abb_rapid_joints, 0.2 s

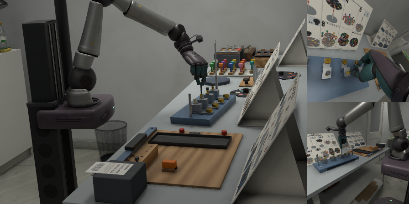R joints -37 20 -11 101 -44 53 96, 532 122 143, 4 -4 -100, 72 -69 5, 3, tips 16 33 124, 16 57 126, 7 45 65, -10 42 58, -21 41 52. Torso joints 578. Base. Camera 717 -1793 568, -19 95 -25, 98 18 -6
MoveAbsJ [-36.5,19.9,-10.6,101.0,-43.9,53.5,96.1], vmax, fine, tool0;
g_MoveTo 3.0;
Set_thumb [15.6,33.0,124.1];
Set_index [15.9,57.1,125.9];
Set_middle [6.9,44.9,64.5];
Set_ring [-9.9,42.2,57.6];
Set_little [-21.5,41.5,52.2];
Set_torso [577.6];
Set_base [0.0,0.0,0.0];

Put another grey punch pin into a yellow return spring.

MoveAbsJ [-36.6,20.8,-10.8,101.6,-44.5,52.4,97.3], vmax, fine, tool0;
g_MoveTo 0.0;
Set_thumb [16.4,40.2,122.2];
Set_index [16.9,50.2,123.8];
Set_middle [6.9,44.9,64.6];
Set_ring [-10.0,42.5,57.6];
Set_little [-21.1,41.5,52.3];
Set_base [0.1,0.0,0.0];
